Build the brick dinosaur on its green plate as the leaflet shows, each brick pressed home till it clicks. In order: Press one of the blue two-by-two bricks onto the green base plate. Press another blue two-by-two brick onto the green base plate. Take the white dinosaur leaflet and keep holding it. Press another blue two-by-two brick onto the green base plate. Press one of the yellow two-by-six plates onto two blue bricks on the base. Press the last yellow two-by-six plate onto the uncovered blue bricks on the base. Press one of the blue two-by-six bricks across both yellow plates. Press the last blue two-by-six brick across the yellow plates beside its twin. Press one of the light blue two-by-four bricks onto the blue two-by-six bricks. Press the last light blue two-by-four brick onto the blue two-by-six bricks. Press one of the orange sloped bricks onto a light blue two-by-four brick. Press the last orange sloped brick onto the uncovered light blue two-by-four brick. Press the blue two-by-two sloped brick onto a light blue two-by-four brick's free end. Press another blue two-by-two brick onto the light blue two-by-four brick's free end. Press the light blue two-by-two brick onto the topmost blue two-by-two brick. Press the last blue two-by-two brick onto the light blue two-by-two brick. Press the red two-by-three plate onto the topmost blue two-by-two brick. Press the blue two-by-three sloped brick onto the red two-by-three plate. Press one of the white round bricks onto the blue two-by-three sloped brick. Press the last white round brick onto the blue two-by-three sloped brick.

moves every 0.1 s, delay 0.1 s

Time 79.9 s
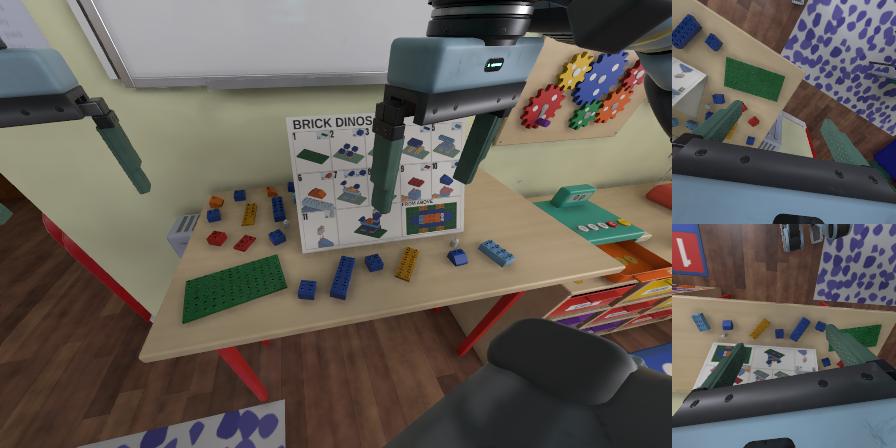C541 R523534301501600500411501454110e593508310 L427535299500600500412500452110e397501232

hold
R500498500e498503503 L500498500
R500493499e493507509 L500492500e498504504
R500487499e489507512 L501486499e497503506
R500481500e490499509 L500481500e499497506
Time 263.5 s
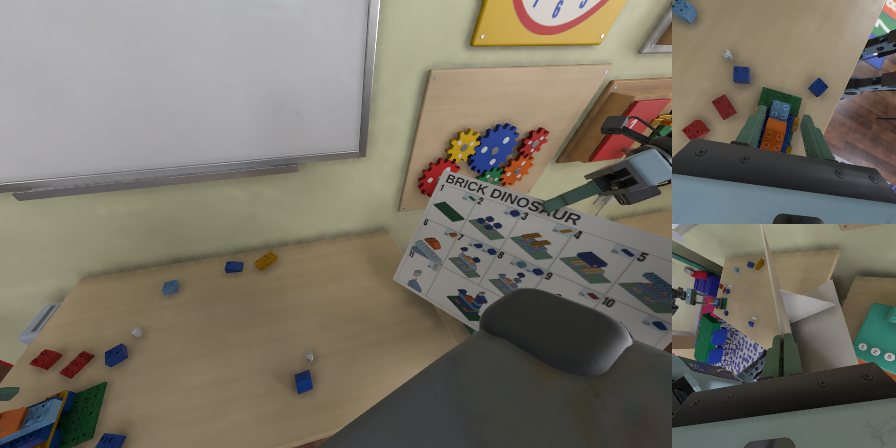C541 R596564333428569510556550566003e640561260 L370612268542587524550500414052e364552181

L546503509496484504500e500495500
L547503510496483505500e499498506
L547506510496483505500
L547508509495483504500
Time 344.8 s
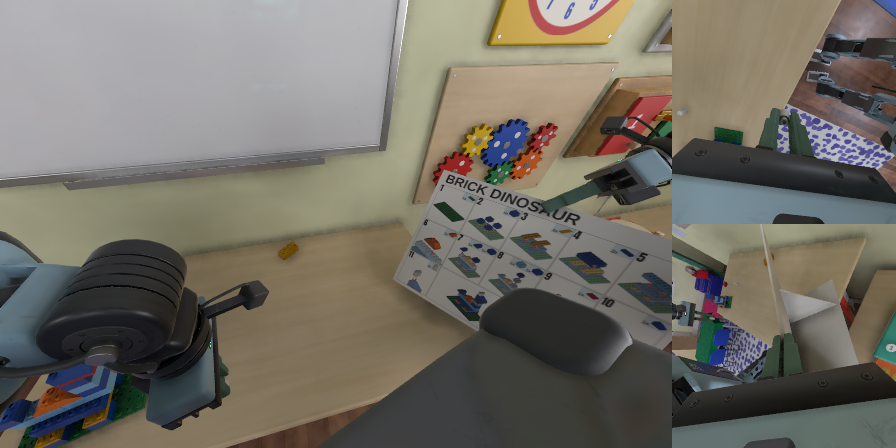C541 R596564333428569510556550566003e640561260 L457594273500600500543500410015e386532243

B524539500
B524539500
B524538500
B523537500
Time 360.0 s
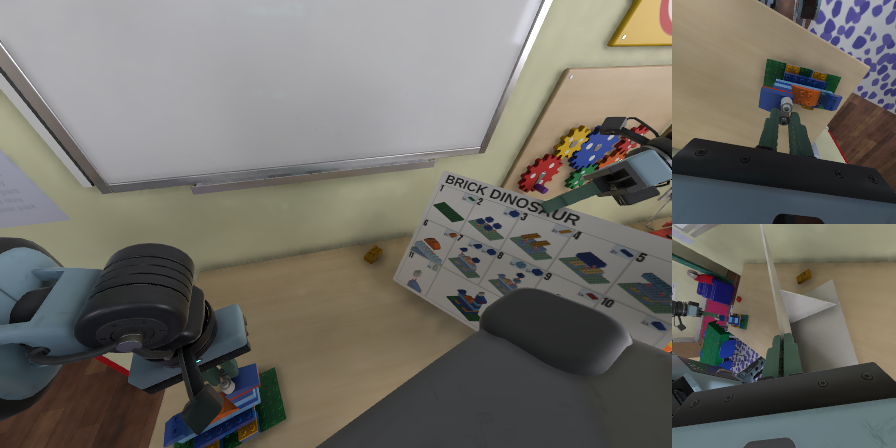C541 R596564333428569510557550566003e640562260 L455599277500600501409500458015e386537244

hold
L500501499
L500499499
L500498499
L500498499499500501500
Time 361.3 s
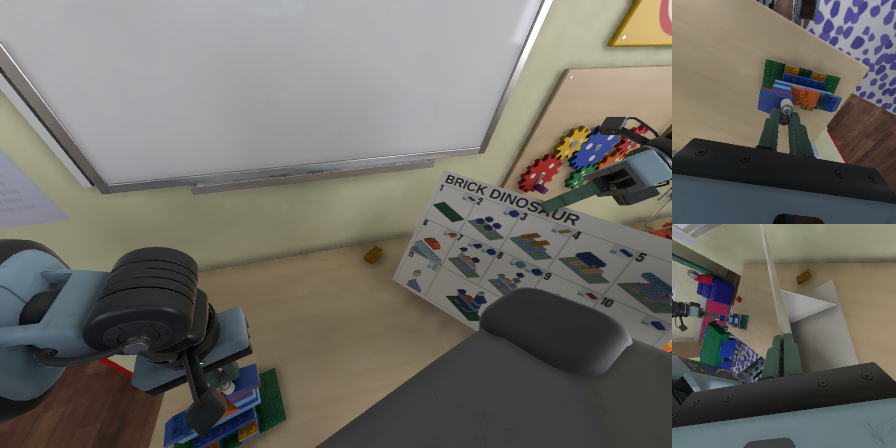C541 R596564333428569510556550566003e640562260 L455600277499600501409499458015e386537244

L500501500
L500500500
L500499500
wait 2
L500502500
L500504500
L499506499
L499508499
hold
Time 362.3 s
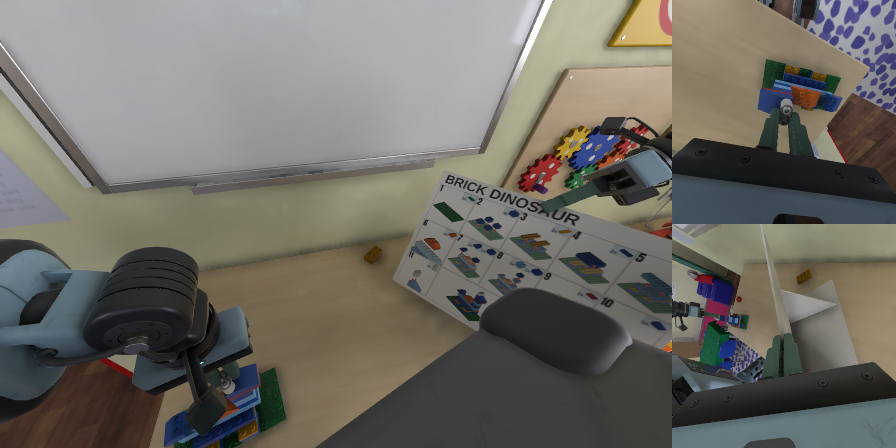C541 R596564333428569510556550566003e640562260 L455600277499600501409499458015e386537244

hold
L500504499
L500500499
L500499499
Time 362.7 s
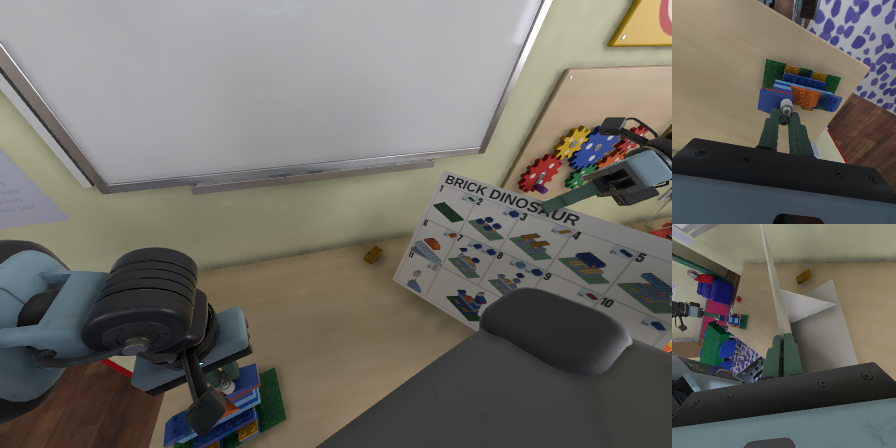C541 R596565333428569510557550566003e640562260 L455600277499600501409499458015e386537244

hold
hold
hold
L500500500500500500513
hold
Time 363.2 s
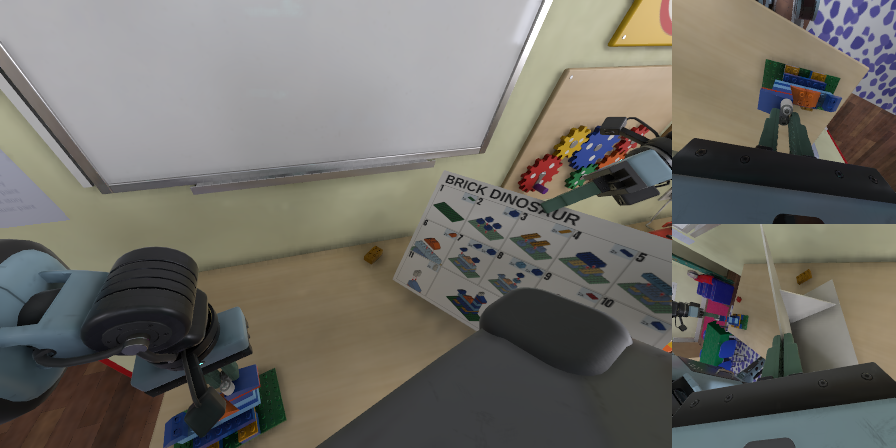C541 R596564333428569510557550566003e640562260 L455600277499600500409499458015e386537244

hold
hold
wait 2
R490500501500497500500
R479500502500493500500
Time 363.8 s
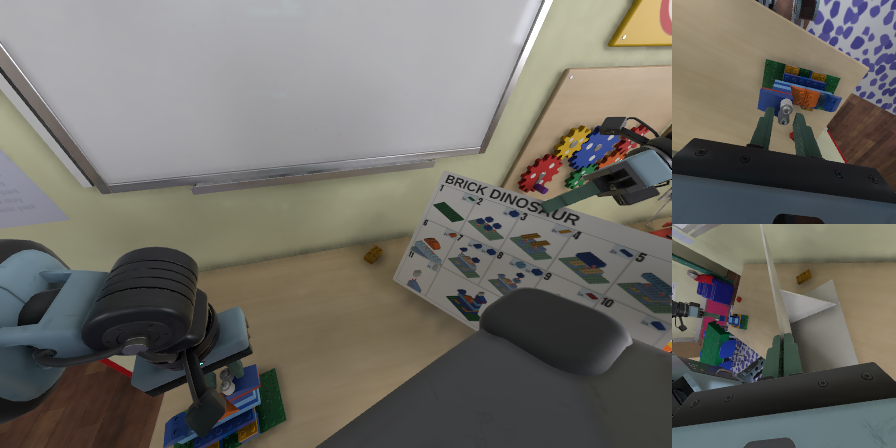C541 R596564333428569510556550566003e640562260 L455600277499600500409499458028e386537244

R465500503499488500500
R456500504499485500500e495489529
R451500504499483500500
R449499504500483500500
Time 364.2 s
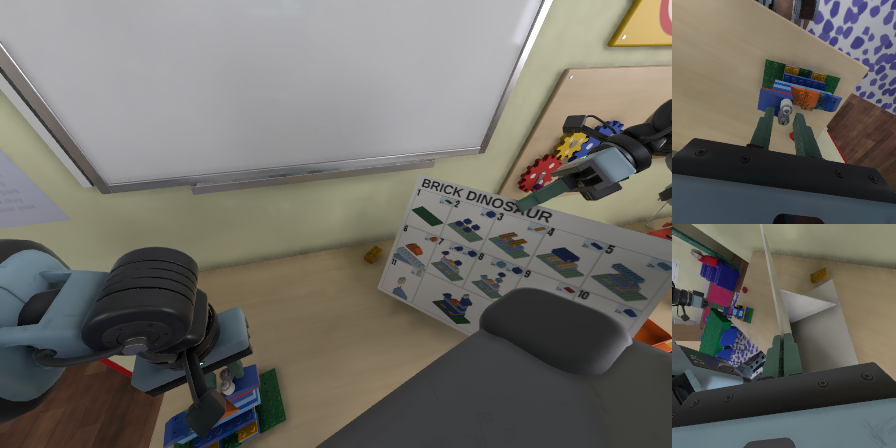C541 R582565334428569498545550574003e639558268 L455600277499600501409499458028e386537244

R449500505500483500500
R449500505499483500500
R449500505499483500500
R450500504500483500500
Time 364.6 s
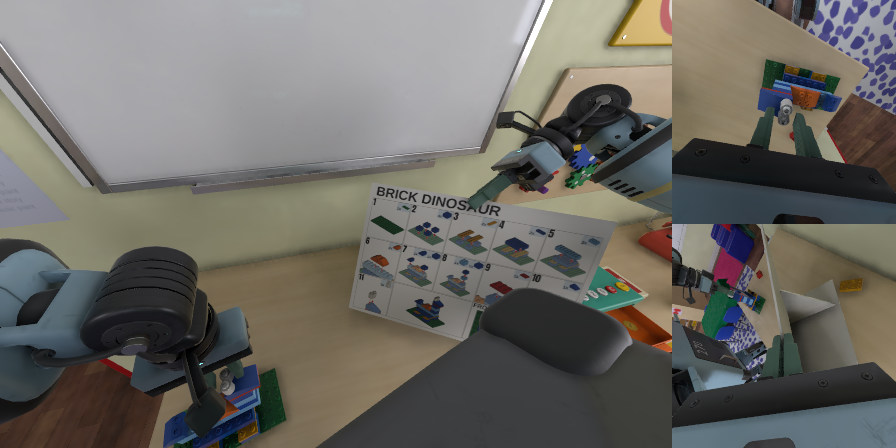C541 R560565336430569479524550583003e634549284 L455600277499600501409499458028e386537244

R450500503500482500500
R450500502500482500500
R450501500500483500500e463480538
R452501498499484500500e461480534
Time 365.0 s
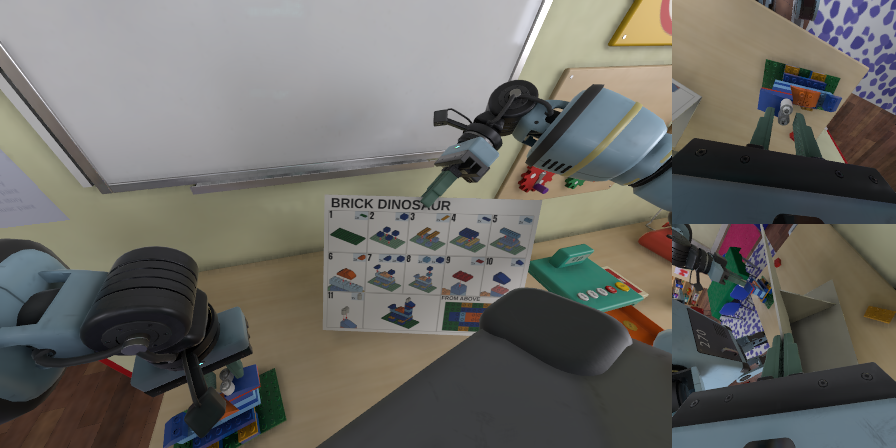C541 R539565338439569461501550587003e621540302 L455600276499600500409499458028e387537244

R459504497499486500500
R469510497500490500500 L500500500
R482513498500494500500
R493514499
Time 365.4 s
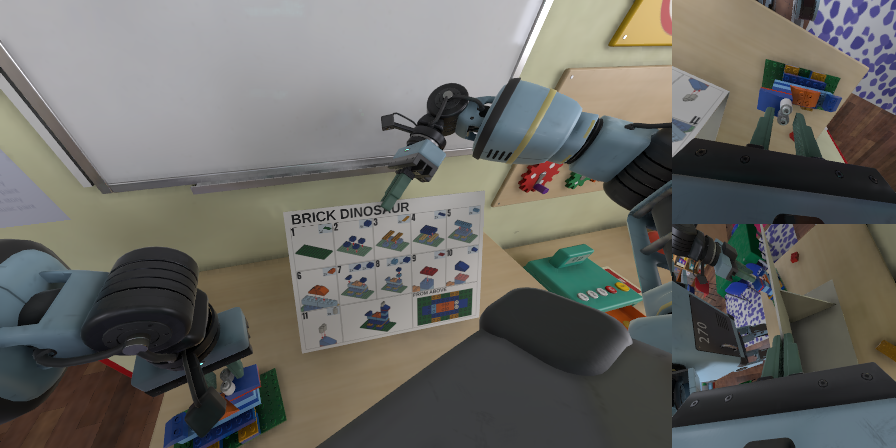C541 R522567337447568450484550585003e607534314 L455600277499600500409499458028e387537244

R499509499
hold
hold
hold
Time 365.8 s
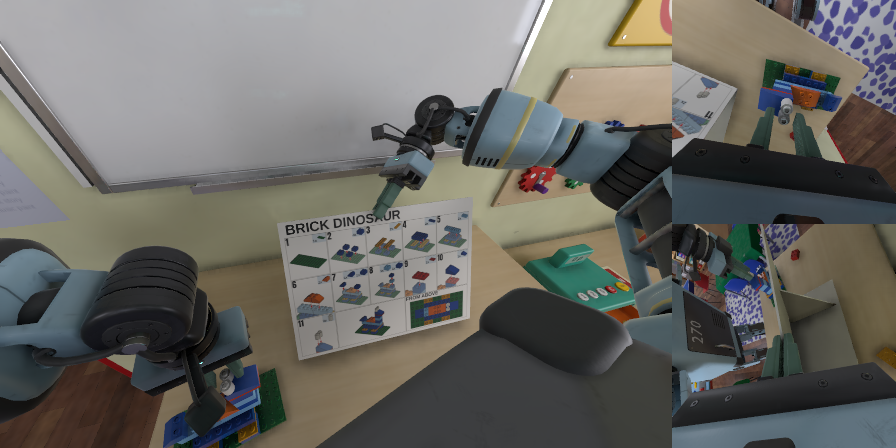C541 R519572337449569448481550585003e605535315 L455600277499600501409499458028e387537244

R500506501
R500513501
R500515500
R501512499
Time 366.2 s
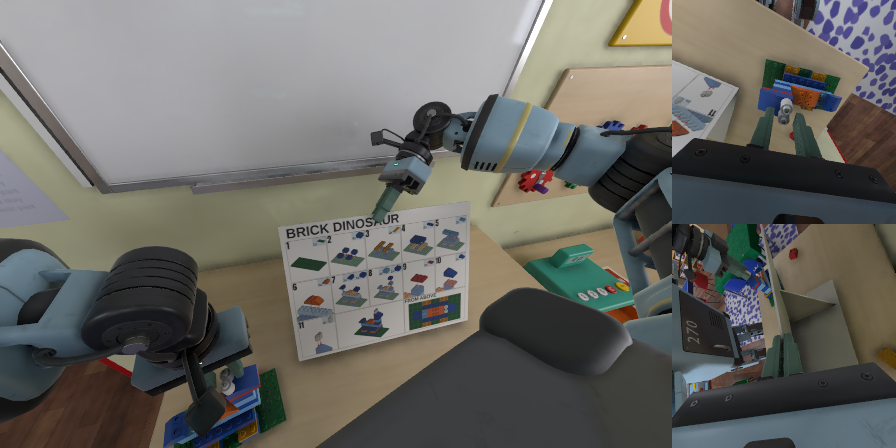C541 R519575337449569448481550585003e605536315 L455600277499600500409499458028e387537244

R501509500
R500506500
hold
R500501500
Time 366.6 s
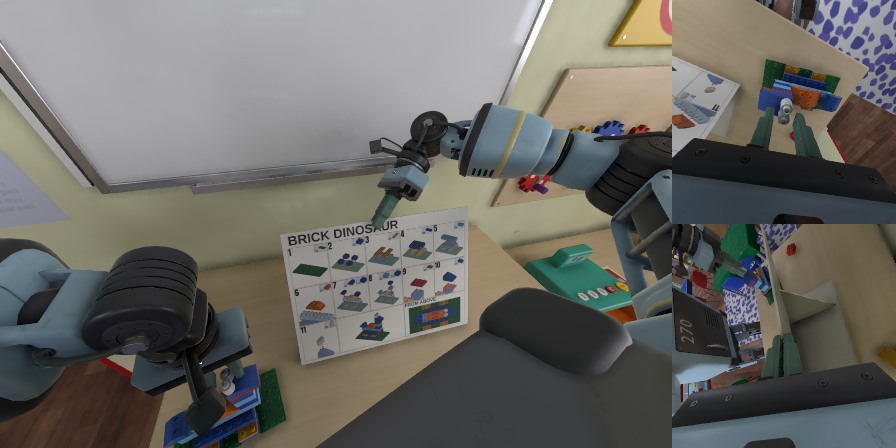C541 R519579337449569448482550584003e605538316 L455600277499600501409499458028e387537244

hold
hold
R500501499500500500537
hold
hold
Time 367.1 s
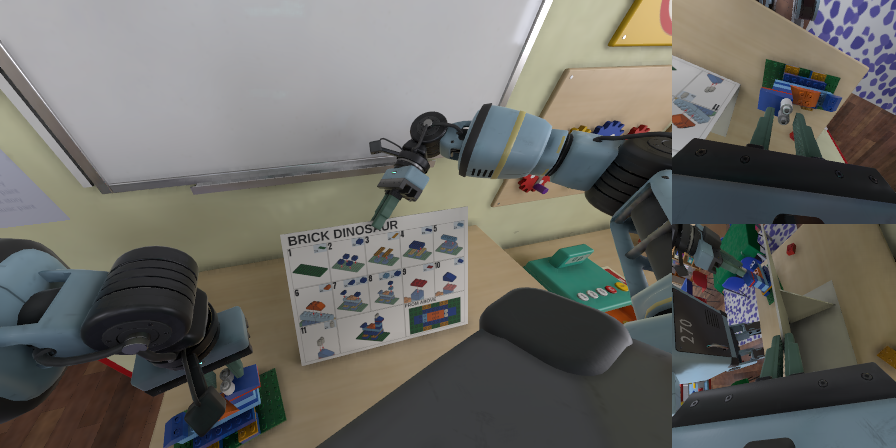C541 R519579337450569448482550584012e605538316 L455600277499600500409499458028e387537244

hold
hold
hold
R503496503
R507490508
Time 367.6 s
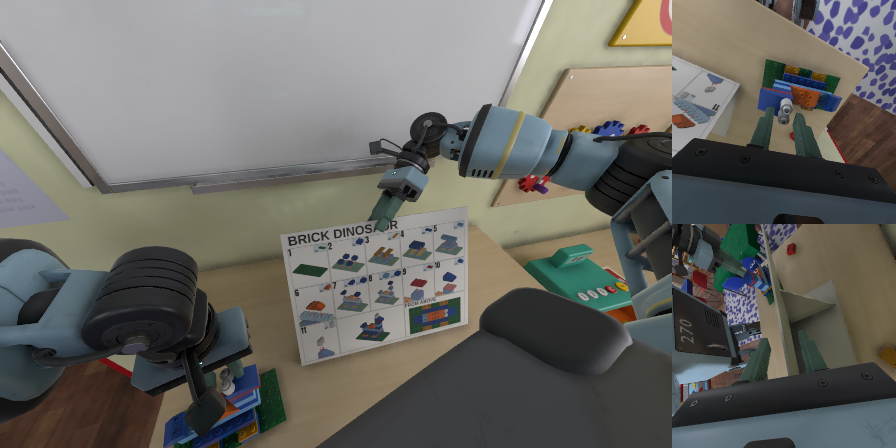C541 R519579337449569448482550584040e605538316 L455600277499600500409499458028e387537244

R511484512
R513482514
R511485511
R506492505
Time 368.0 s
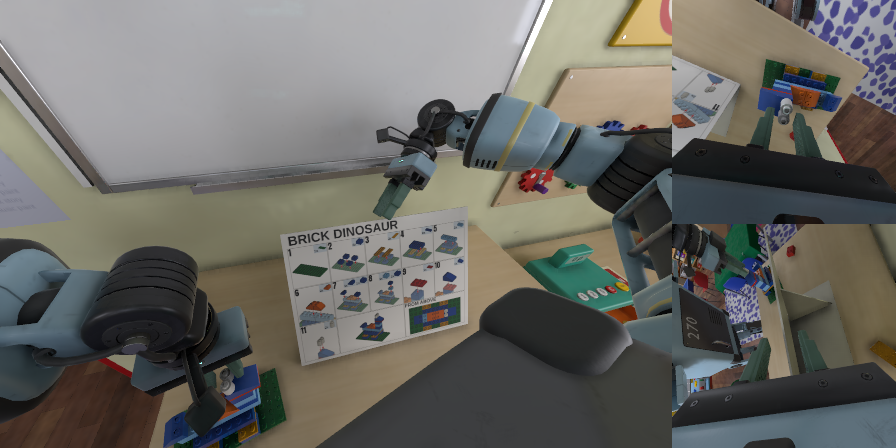C541 R523574342449569448482550584040e605537316 L455600277499600501409499458028e387537244

R501498501
hold
hold
L499491499
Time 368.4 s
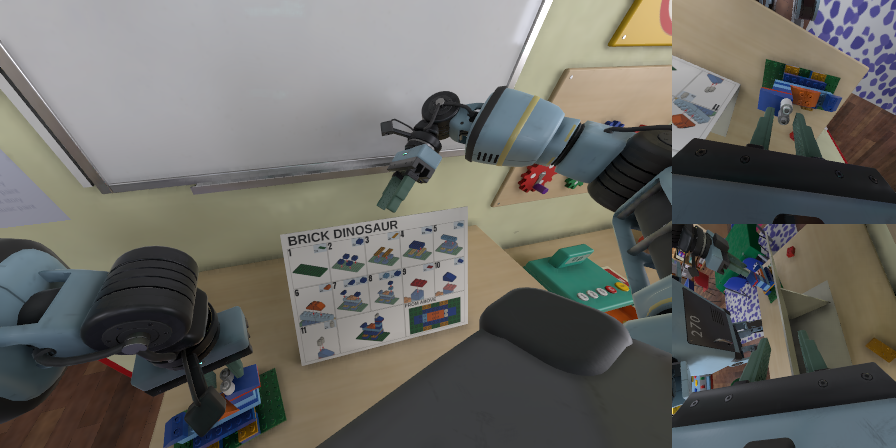C541 R525571343449569448482550584040e605536316 L455600277499600500409499458028e387537244

L497481497
L492476489
L486477481500500500518
L480480474
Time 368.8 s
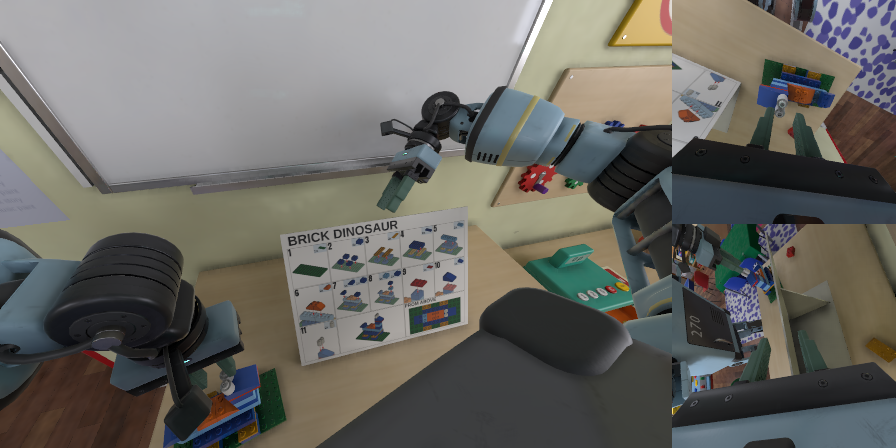C541 R525572343449569448482550584040e605536316 L454593274499600501409499458028e385534241

L478484470e480490468
L480488473e482491469
Re501497500 L485490479
L490493486
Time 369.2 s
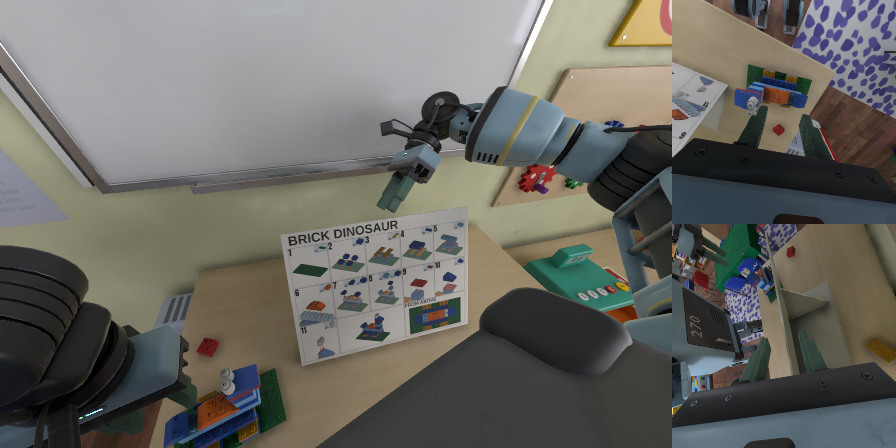C541 R525572343449569448482550584040e605536316 L445586263499600501409500458046e377530229

L494496492
L497499497
hold
hold
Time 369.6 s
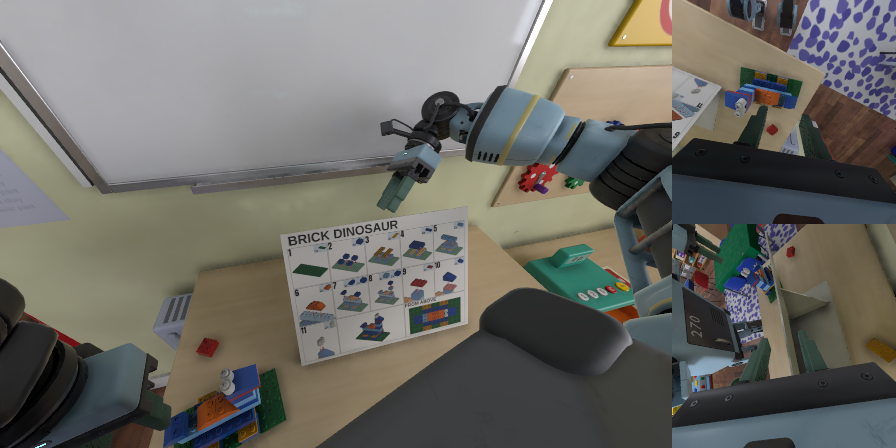C541 R525572343449569448482550584040e605535316 L442584259499600501409499458046e374529224

R501490499501500500500
R502481497502501498500
R504481493505503494500
R507488489507504490500
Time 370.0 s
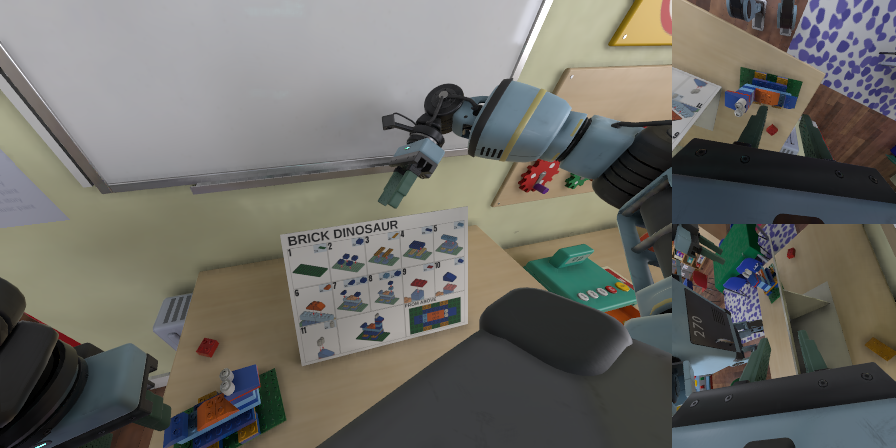C541 R525567342450570449483549585040e606534315 L442584259499600501409499458046e374529224

R509494487509505488500
R511500486511506487500
R511505485511506486500
R511508484511505485500
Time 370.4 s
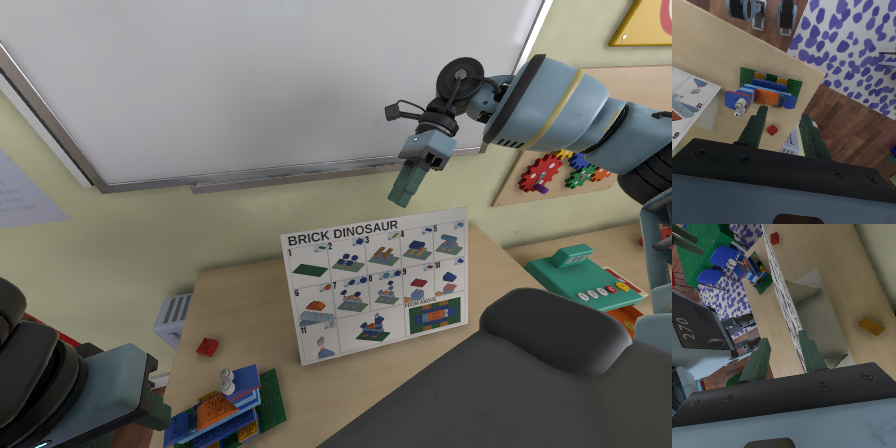C541 R529564337460584463497539592040e610531311 L442584259499600501409499458046e374529224

R511514485512504485500e508495492
R512519485512503485500
R512524485512503486500
R512528485512502486500
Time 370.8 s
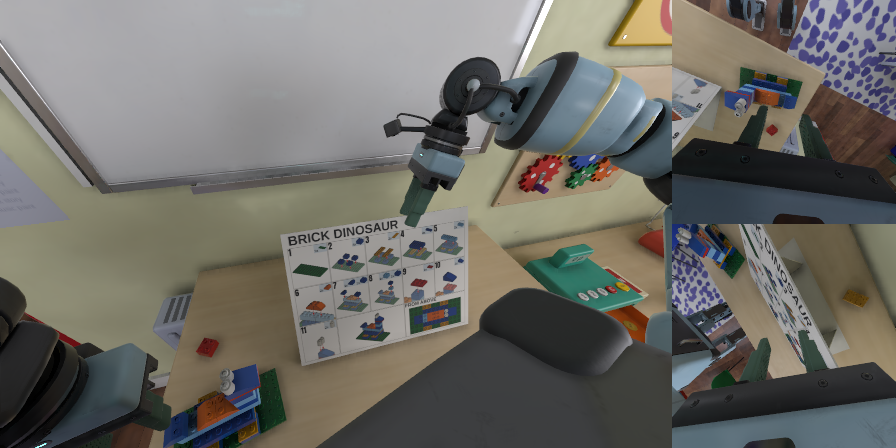C541 R534570330478596481510522597040e614530308 L442584259499600501409499458046e374529224

R511529487510501487500
R509526489508501489500
R506519493506500493500
R503512496504500496500
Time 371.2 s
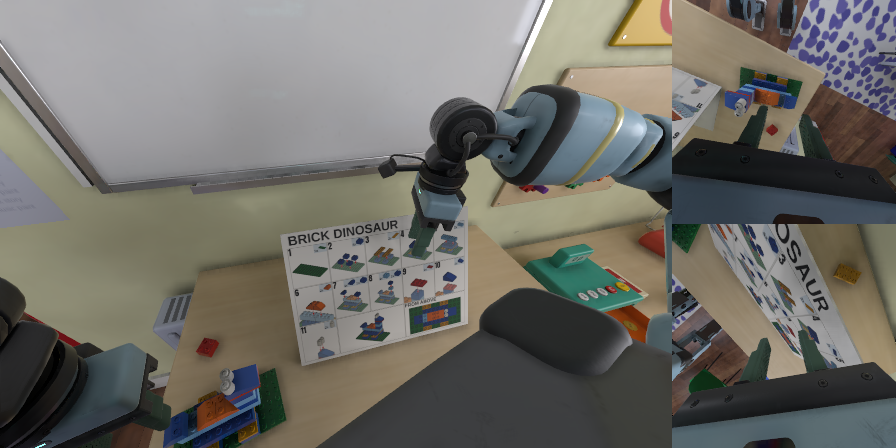C541 R538582325496600497515504599040e614532307 L442584259499600501409499458046e374529224

R501506498
hold
hold
hold
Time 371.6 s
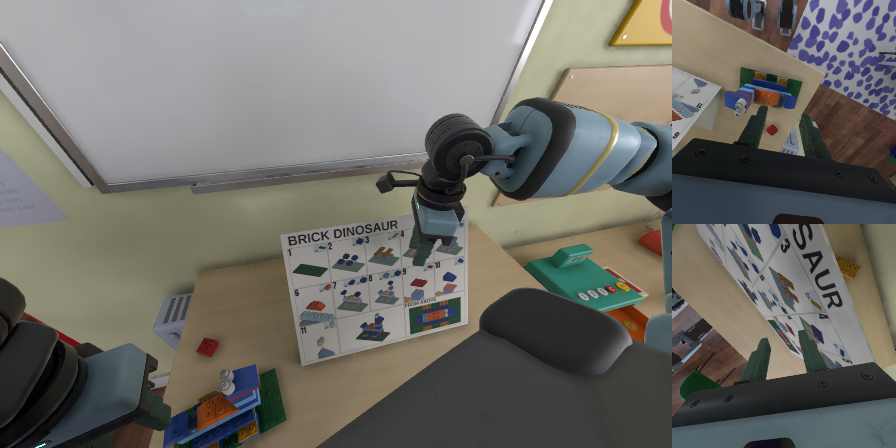C541 R539585323500600500515500599040e614532308 L442584259499600501409499458046e374529224

hold
hold
hold
hold
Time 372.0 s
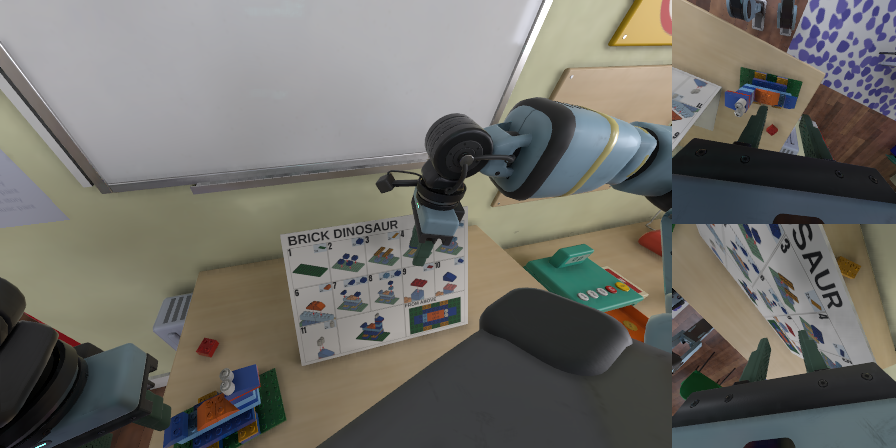C541 R539585323500600500515500599040e614532308 L442584259499600501409499458046e374529224

hold
hold
hold
hold
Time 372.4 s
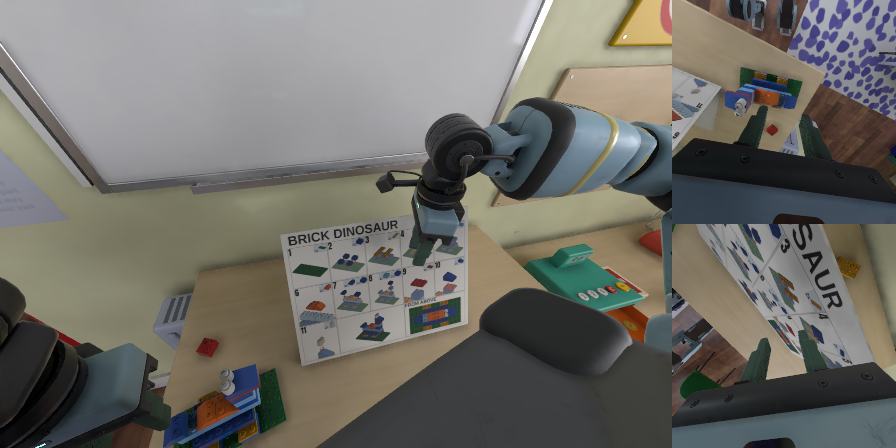C541 R539585323500600500515500599040e614532308 L442584259499600501409499458046e374529224

done
